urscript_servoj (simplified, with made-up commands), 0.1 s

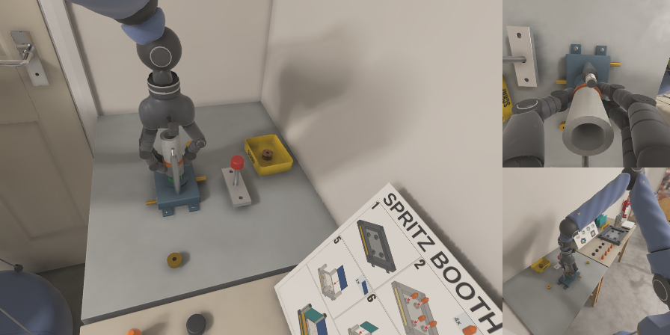R joints -12 129 4 127 -58 23 -1, 541 -515 88, 0 -1 -100, -76 65 -1, 33, tips 0 -29 176, 15 26 178, -15 25 178. Torso joints 514. Base. Camera 168 -924 578, 65 35 -68, 54 -84 8
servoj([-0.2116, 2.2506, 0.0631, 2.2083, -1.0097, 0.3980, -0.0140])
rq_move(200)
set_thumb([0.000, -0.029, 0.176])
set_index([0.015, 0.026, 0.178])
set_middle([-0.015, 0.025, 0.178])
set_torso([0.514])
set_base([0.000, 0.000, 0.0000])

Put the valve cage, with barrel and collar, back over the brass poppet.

servoj([-0.2206, 2.2442, 0.0612, 2.2102, -1.0041, 0.3840, -0.0127])
rq_move(225)
set_thumb([0.000, -0.003, 0.165])
set_index([0.015, 0.004, 0.170])
set_middle([-0.015, 0.004, 0.170])
set_base([0.000, 0.000, 0.0003])
